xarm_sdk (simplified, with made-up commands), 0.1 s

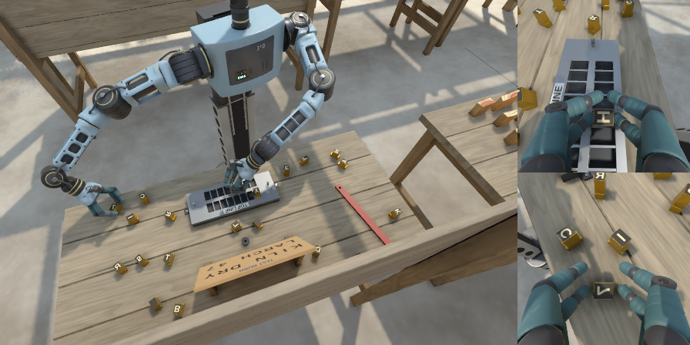R 230 -679 908, 35 42 -84, 77 -64 0, 42, tips 19 -29 131, 19 29 131, -19 29 131, -19 -29 131. L 380 -260 926, -14 -67 -73, -98 20 1, 4, tips 19 12 128, 19 -8 127, -19 -20 131, -19 20 131. Base. Camera 882 -415 1791, -48 27 -84, 51 86 -1
right.set_servo_cartesian([229.9, -678.6, 907.6, -179.9, -33.0, 50.0])
right.set_gripper_position(318)
right.move_thumb(18.6, -29.1, 131.1)
right.move_index(18.6, 28.9, 131.3)
right.move_middle(-18.6, 28.7, 131.3)
right.move_ring(-18.6, -29.0, 131.1)
left.set_servo_cartesian([380.3, -260.2, 925.8, 179.5, -42.9, -101.4])
left.set_gripper_position(30)
left.move_thumb(18.6, 12.0, 128.1)
left.move_index(18.6, -8.2, 127.1)
left.move_middle(-18.6, -19.8, 130.8)
left.move_ring(-18.6, 19.6, 130.6)
base.move(0.0, 0.0, 0.0)

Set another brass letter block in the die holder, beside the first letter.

right.set_servo_cartesian([229.6, -679.4, 904.9, -179.9, -33.0, 50.0])
right.set_gripper_position(270)
right.move_thumb(18.6, -24.0, 131.1)
right.move_index(18.6, 23.9, 131.3)
right.move_middle(-18.6, 23.7, 131.3)
right.move_ring(-18.6, -24.0, 131.1)
left.set_servo_cartesian([380.2, -260.8, 924.0, 179.5, -42.9, -101.4])
left.set_gripper_position(25)
left.move_thumb(18.6, 11.9, 128.0)
left.move_index(18.6, -8.1, 126.8)
left.move_middle(-18.6, -8.0, 126.7)
left.move_ring(-18.6, 7.0, 126.7)
base.move(-0.1, -0.1, 0.0)
